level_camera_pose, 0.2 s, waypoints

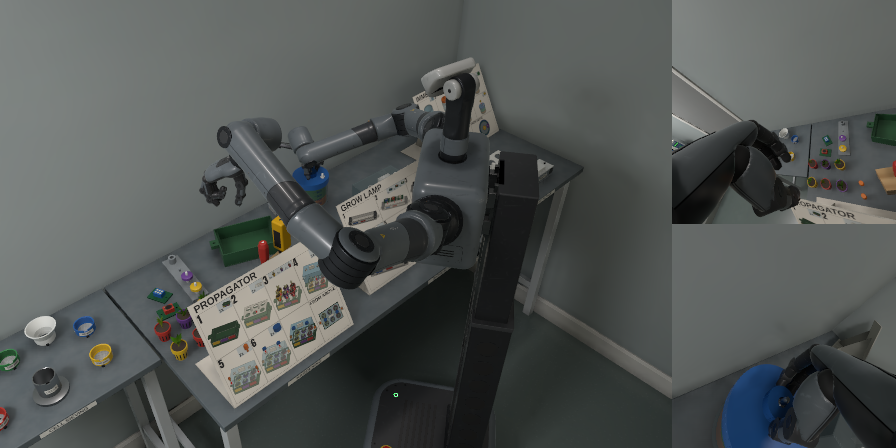R -106 1237 1797, 0 100 1, 38 -1 93, 37, tips 12 13 123, 25 67 125, 6 66 125, -13 42 57. L -264 854 1129, 0 100 0, 98 0 -21, 33, tips 17 -22 124, 26 -72 125, 6 -71 124, -13 -40 67. Base. Camera 1366, -1 64 77, 100 1 0
R474809699500600501538499593037t500500500i500500500m500500500r500500500 L434714532500600500598500479033t500500500i500500500m500500500r500500500 B500500500

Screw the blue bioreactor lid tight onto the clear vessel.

R473807699500600500538500593038t500499500i500502500m500502500 Li500501500r500500499
